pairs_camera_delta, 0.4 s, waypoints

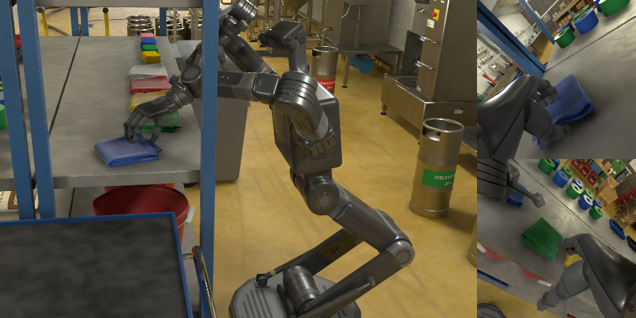R -93 -261 1821, -4 92 39, -98 4 -18, 96, tips 15 -12 123, 21 106 124, 4 106 125, -13 107 122, -28 104 102. L -272 -56 1623, -31 92 23, 83 15 53, 50, tips 15 -13 125, 21 -78 125, 4 -78 125, -12 -77 122, -28 -79 109. Camera 1675, 3 -92 -39

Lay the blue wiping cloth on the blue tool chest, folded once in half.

R: position x=+0 y=+0 z=+0 | L: position x=+5 y=-1 z=+3 rotation rx=-0.6 ry=-0.6 rz=+1.3 grip=-15 thumb thumb_x=+0 thumb_y=-8 thumb_z=+0 index index_x=+0 index_y=+8 index_z=+0 middle middle_x=+0 middle_y=+8 middle_z=+0 ring ring_x=+0 ring_y=+6 ring_z=+0 little little_x=+0 little_y=+6 little_z=+0
